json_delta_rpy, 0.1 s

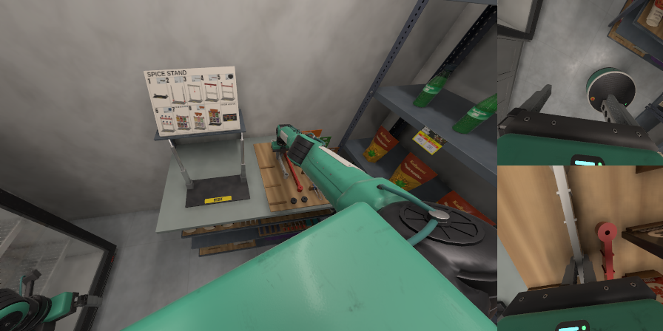R 710 -531 885, 0 0 -100, -30 -96 0, 11. L 344 439 987, 0 0 -100, 0 -100 0, 110. Base. Head -26 49. Camera 126 -33 1654, 59 -29 -75, -43 -90 0

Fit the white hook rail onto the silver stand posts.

{"right": {"grip": 0.00}}
